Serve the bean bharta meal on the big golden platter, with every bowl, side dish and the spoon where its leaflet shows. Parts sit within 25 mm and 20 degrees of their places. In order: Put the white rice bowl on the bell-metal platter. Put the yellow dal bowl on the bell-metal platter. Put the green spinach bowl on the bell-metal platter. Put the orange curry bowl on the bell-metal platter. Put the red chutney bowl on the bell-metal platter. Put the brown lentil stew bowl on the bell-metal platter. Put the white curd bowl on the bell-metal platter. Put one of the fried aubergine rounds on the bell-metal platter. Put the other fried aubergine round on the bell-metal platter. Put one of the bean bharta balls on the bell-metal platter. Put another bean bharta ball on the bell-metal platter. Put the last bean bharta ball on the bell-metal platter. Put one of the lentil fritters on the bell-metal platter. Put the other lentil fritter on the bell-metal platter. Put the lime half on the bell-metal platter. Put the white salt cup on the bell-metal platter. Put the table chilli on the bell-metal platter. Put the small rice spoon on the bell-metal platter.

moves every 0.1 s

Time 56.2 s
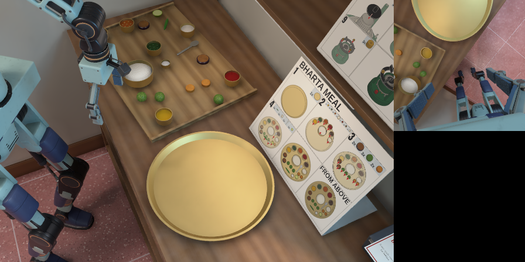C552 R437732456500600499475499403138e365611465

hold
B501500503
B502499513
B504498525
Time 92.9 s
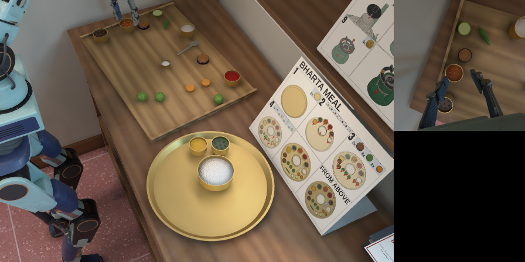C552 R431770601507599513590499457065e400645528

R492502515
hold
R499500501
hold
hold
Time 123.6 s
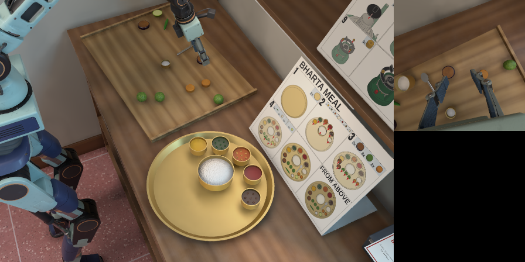C552 R500768550527596511538500408065e424647503

R487500551500502500500
R487501552
R487501553500501500500
R487501552500502500500
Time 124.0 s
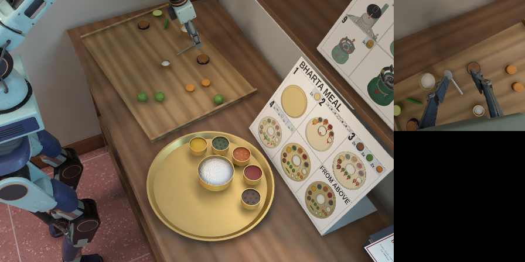C552 R495769570527596510536500407065e420653517

R487501550
R488501548501501500500
R490502539
R493503528
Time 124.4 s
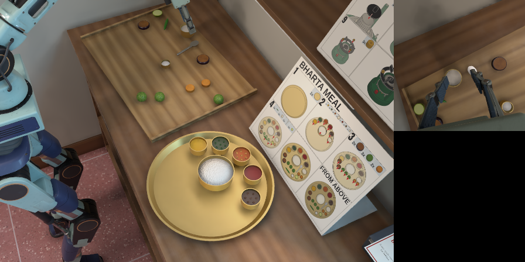C552 R489769593527596510534500406065e417662529

R496502516
hold
R500500501
hold
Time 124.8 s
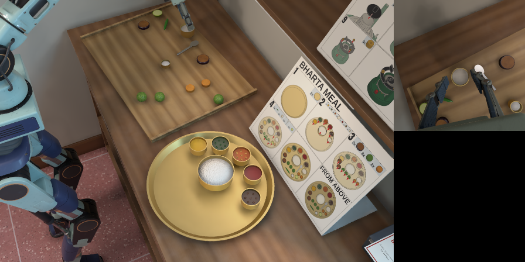C552 R488770597527596510534500406065e416665531

hold
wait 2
R501505501500500500508
R501510502
R501516502
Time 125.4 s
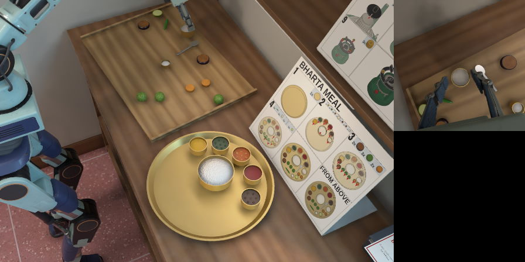C552 R488772598527596510534500406072e417667531

R501518501
R500516500
R500511500
hold
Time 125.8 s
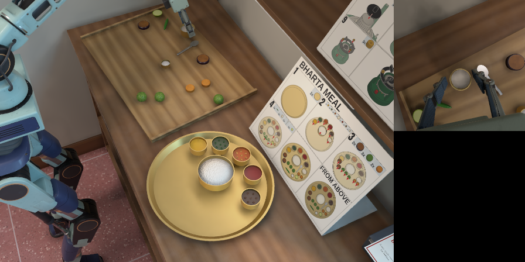C552 R488778598527596510534500406073e417671532

R500502500
hold
hold
R500500500500500500476
hold
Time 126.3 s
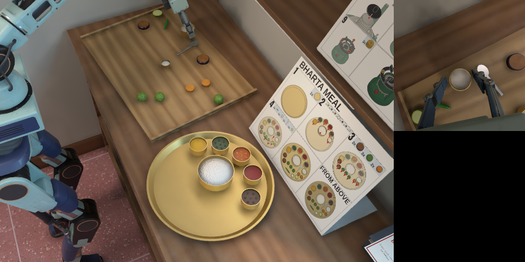C552 R488779598527596510534500406073e417671532

hold
hold
hold
hold
R500500500500500500493
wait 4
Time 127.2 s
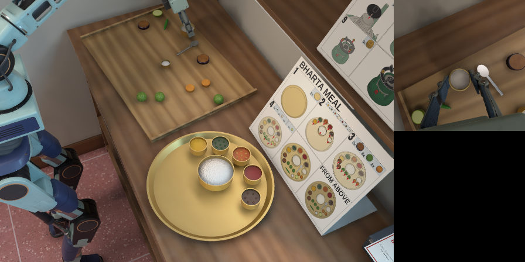C552 R488779598527596510534500406056e417671532

R500492500
R500484499
R501480493e500484492
R503483484e502481488
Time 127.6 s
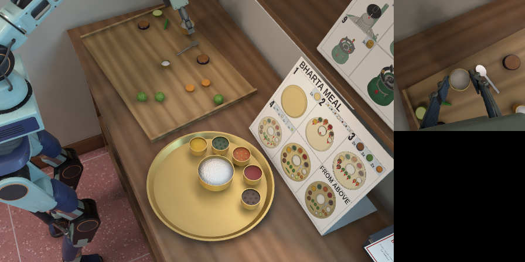C552 R489774597527596510534500406056e417667531

R505487470e503475482
R508491457e504472476
R509494449e506472472
R509495446499500500500e506474471
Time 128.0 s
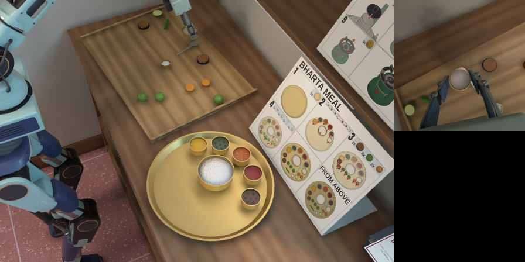C552 R492769580527596511534501406056e419655521

R509496446e506477471
R509496447e506481471
R510497446e506483469
R510497446
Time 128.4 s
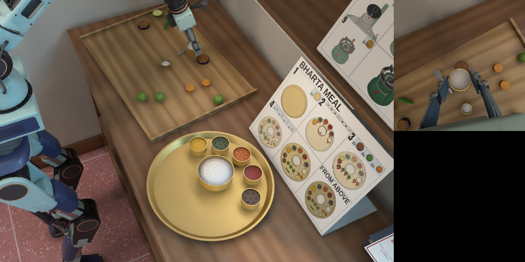C552 R496768556528596510534500406056e421646508

R510497445
R509496447
R510496446
R510496446
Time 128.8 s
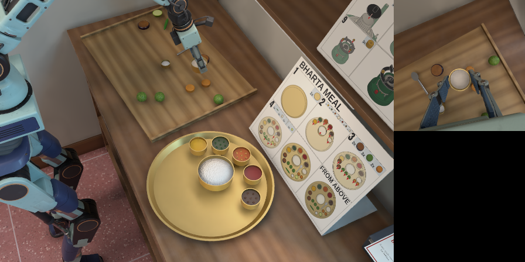C552 R500767536527596510534500406056e424641494

R510497446
R510497446500501499500
R510496445
R509496446
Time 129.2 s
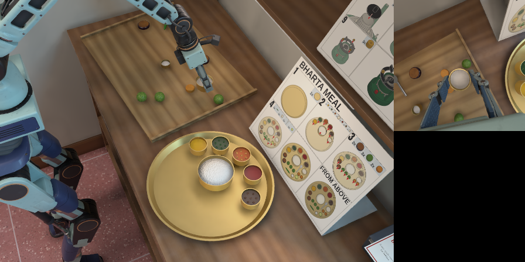C552 R504766512528596510534500406056e425638479

R509496446
R510497446
R511496446
R510496446
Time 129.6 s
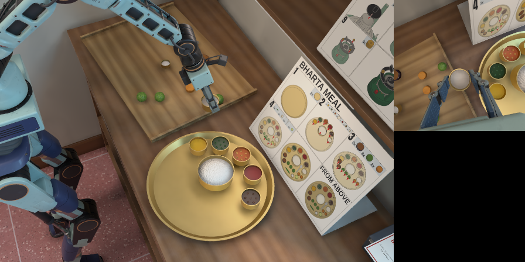C552 R508764488527596510533500406056e426638464

R510497445
R510497445500500499500
R510497446
R510496446e497509465
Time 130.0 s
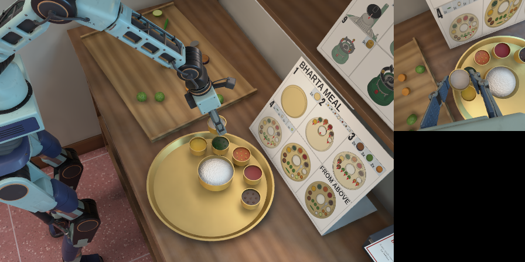C552 R513763461528596510534500406056e425640449

R510496446e498512466
R510497445e498513470
R509497446
R510496445500500499500
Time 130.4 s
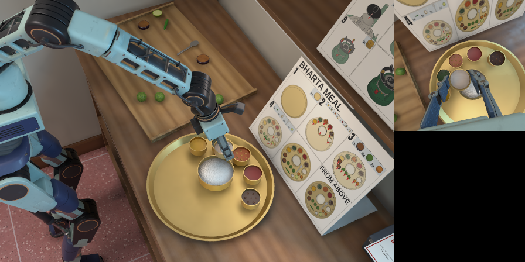C552 R518761438527596510534500406056e424646435

R510496446
R510498445
R510502446
R509508448
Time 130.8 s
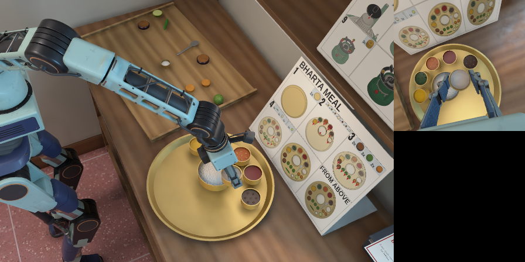C552 R522761414527596510534500406056e425656424

R508520456
R507530467
R504535481
R502532492
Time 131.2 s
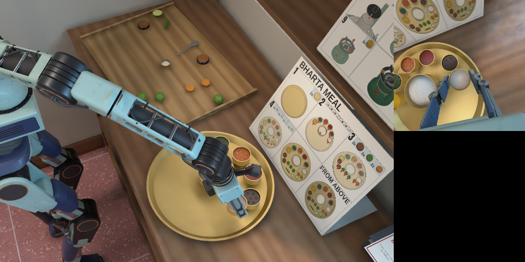C552 R525773399527596510534501406056e429671418

R500524498
R500515500
R500506501
hold
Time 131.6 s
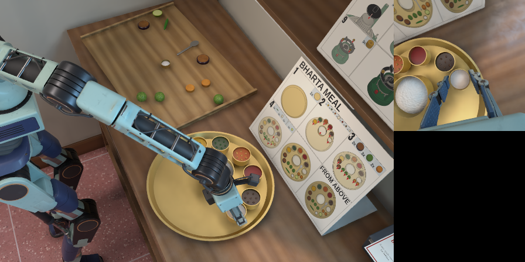C552 R525780399528596510534500406056e430675418

hold
hold
R500500500500500500510
R500500500500500500509
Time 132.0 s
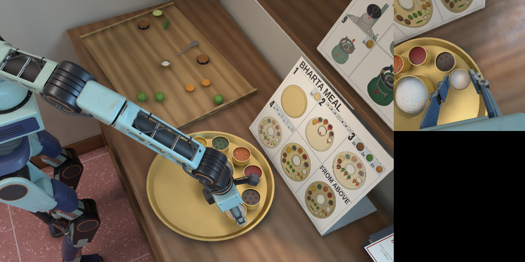C552 R525780399528596510534500406056e430675418

hold
hold
R500499500
R500492500
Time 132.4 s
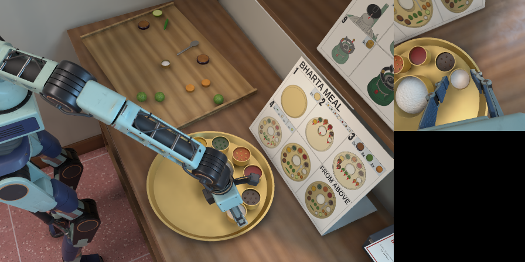C552 R525780399527596510534500406065e430675418

R500483501
R499473506
R498468515
R496473531500501501500
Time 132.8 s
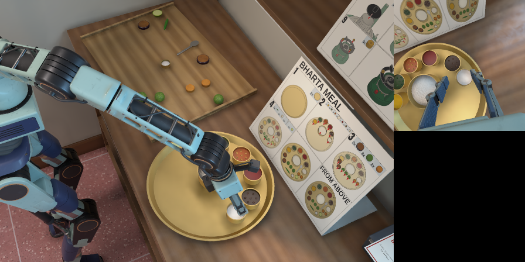C552 R524769402528596509534500406065e428667420

R494483545500503502500
R493492552500505503500
R493498554499506504500
R493502555499506504500
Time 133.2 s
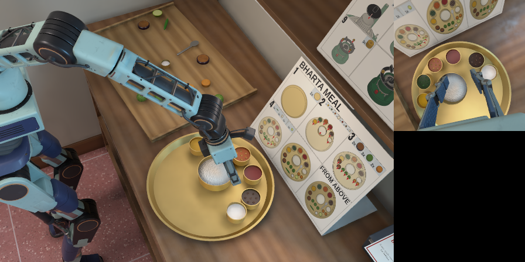C552 R521765426525597506526500403065e428654431

R494503556500506504500
R493503555500507504500
R493503555499507504500
R493503556499506504500e505492533
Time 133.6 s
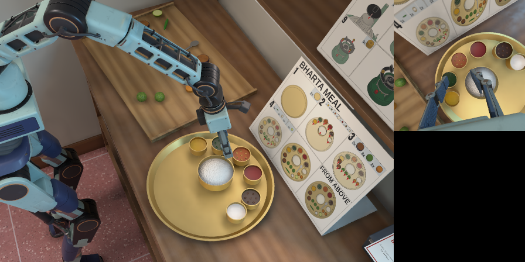C552 R518766450520598503516499401065e431648447

R493502555500506503500e505495531
R493503554500506503500
R493503556500506504500
R493503555500506504500
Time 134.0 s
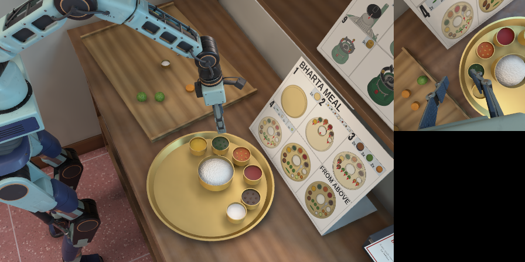C552 R515767474516599501507500400065e433646462

R493503555500507504500
R493503555500507503500
R493503555500506503500
R493503555501506504500
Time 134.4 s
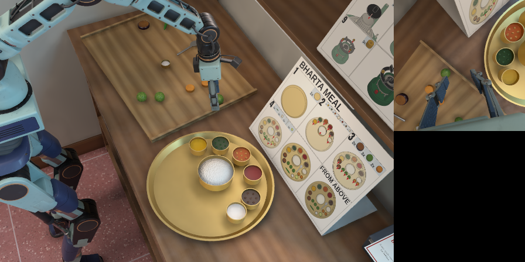C552 R512768498511599499497500400065e434648477

R493502554501506504500
R493502555500506503500
R492503556500506503500
R493503556501507503500
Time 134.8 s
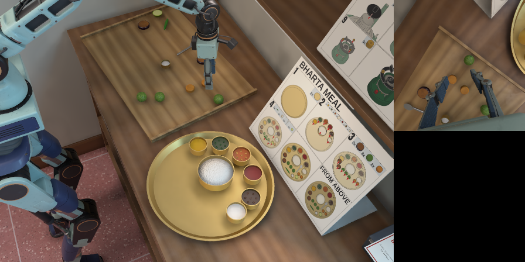C552 R509769522506600499487500401065e434654492

R494503554501507504500
R494502554501506504500
R493503554501506503500
R493503552501505502500
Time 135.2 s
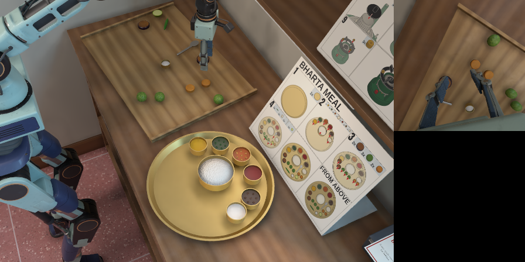C552 R506770546501600499477499403065e435664505

R494504548501504502500
R496504537501503501500
R498504523
R499502511501500500500
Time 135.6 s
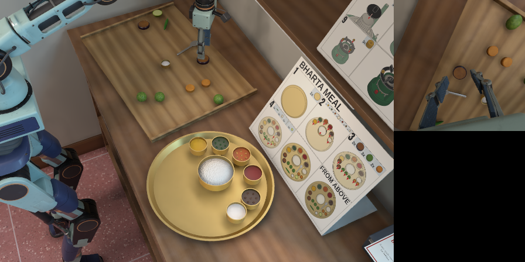C552 R504772559500600499474499404065e434674513

R500501503
hold
hold
hold
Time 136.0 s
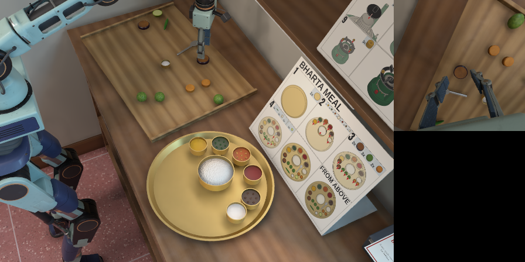C552 R504772560500600500474500403065e434675514

R500507500
R500514499
R499520499
R500522499
